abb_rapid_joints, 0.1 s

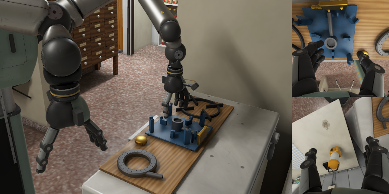R joints 122 0 -118 79 -69 37 77, 562 18 1118, 0 0 -100, 0 100 0, 126, tips 0 -75 145, 23 74 147, 0 74 147, -23 74 147. L joints -20 122 -11 109 -49 16 -141, 409 542 987, 3 3 -100, 18 -98 -3, 88, tips 0 54 145, 23 -50 147, 0 -51 147, -23 -51 146. Torso joints 787. Base. Camera 1086 -235 1542, -66 61 -44, 67 74 2
T_ROB_R: MoveAbsJ [122.4,0.3,-118.4,78.6,-69.0,37.1,77.0], vmax, fine, tool0;
T_ROB_R: g_MoveTo 126.1;
T_ROB_R: Set_thumb [0.0,-75.3,145.1];
T_ROB_R: Set_index [23.0,73.6,146.7];
T_ROB_R: Set_middle [0.0,73.6,146.7];
T_ROB_R: Set_ring [-23.0,73.6,146.7];
T_ROB_L: MoveAbsJ [-19.6,121.7,-11.1,108.7,-48.9,15.8,-141.3], vmax, fine, tool0;
T_ROB_L: g_MoveTo 88.2;
T_ROB_L: Set_thumb [0.0,54.5,144.9];
T_ROB_L: Set_index [23.0,-50.3,146.6];
T_ROB_L: Set_middle [0.0,-51.4,146.6];
T_ROB_L: Set_ring [-23.0,-50.8,146.2];
Set_torso [786.9];
Set_base [0.0,0.0,0.0];

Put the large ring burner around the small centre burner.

T_ROB_R: MoveAbsJ [122.3,0.2,-118.4,78.4,-69.0,37.1,77.0], vmax, fine, tool0;
T_ROB_L: MoveAbsJ [-25.8,123.0,-1.0,112.8,-51.6,14.1,-122.9], vmax, fine, tool0;
T_ROB_L: g_MoveTo 109.9;
T_ROB_L: Set_thumb [0.0,66.6,144.9];
T_ROB_L: Set_index [23.0,-62.4,146.6];
T_ROB_L: Set_middle [0.0,-63.5,146.7];
T_ROB_L: Set_ring [-23.0,-62.3,146.2];
Set_base [0.2,-0.1,0.0];
